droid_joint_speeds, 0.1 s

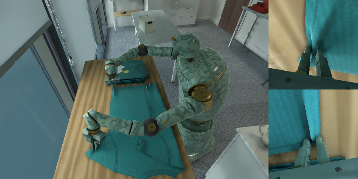R joints 115 10 -100 55 -112 103 -86, 674 -88 815, 0 0 -100, 99 15 0, 13. L joints 95 30 -51 47 86 -123 -66, 722 406 816, 11 24 -96, -91 42 0, 13. Torso joints 142. Base. Camera 456 806 1617, 5 -74 -68, -100 -3 -4

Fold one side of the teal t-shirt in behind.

[0.00, 0.05, 0.01, 0.09, 0.00, -0.01, 0.05, 0.90, 0.01, -0.01, -0.01, -0.03, 0.03, -0.06, 0.01, 0.90, 0.000, 0.000, 0.000, 0.00]
